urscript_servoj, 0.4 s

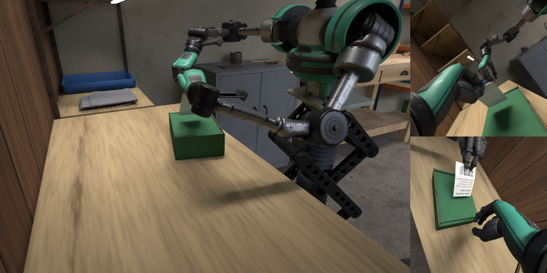R joints 91 54 -85 110 82 -53 8, 513 -90 997, 3 3 -100, 65 76 4, 12, tips 15 33 125, 23 60 125, 6 60 125, -10 40 66, -21 39 59. L joints 36 21 -5 83 110 -86 -68, 518 102 1030, 3 -79 -61, -2 61 -79, 0, tips 15 -40 123, 23 -50 125, 4 -50 125, -10 -43 55, -22 -42 50. Torso joints 275. Base. Camera 642 912 1241, -18 -90 -40, -98 19 -1
servoj([1.5848, 0.9386, -1.4915, 1.9182, 1.4343, -0.9181, 0.1387]) # right
rq_move(224) # right
set_thumb([0.015, 0.033, 0.125]) # right
set_index([0.023, 0.060, 0.125]) # right
set_middle([0.006, 0.060, 0.125]) # right
set_ring([-0.010, 0.040, 0.066]) # right
set_little([-0.021, 0.039, 0.059]) # right
servoj([0.6257, 0.3611, -0.0900, 1.4432, 1.9135, -1.5065, -1.1948]) # left
rq_move(255) # left
set_thumb([0.015, -0.040, 0.123]) # left
set_index([0.023, -0.050, 0.125]) # left
set_middle([0.004, -0.050, 0.125]) # left
set_ring([-0.010, -0.043, 0.055]) # left
set_little([-0.022, -0.042, 0.050]) # left
set_torso([0.275])
set_base([0.000, 0.000, 0.0000])

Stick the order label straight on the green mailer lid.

servoj([1.5839, 0.9403, -1.4911, 1.9180, 1.4362, -0.9167, 0.1364]) # right
rq_move(223) # right
set_middle([0.006, 0.061, 0.126]) # right
servoj([0.6521, 0.3338, -0.1172, 1.4117, 1.9101, -1.5195, -1.2123]) # left
set_thumb([0.014, -0.056, 0.116]) # left
set_index([0.021, -0.040, 0.121]) # left
set_middle([0.005, -0.041, 0.120]) # left
set_ring([-0.011, -0.042, 0.056]) # left
set_base([0.000, 0.000, 0.0002])
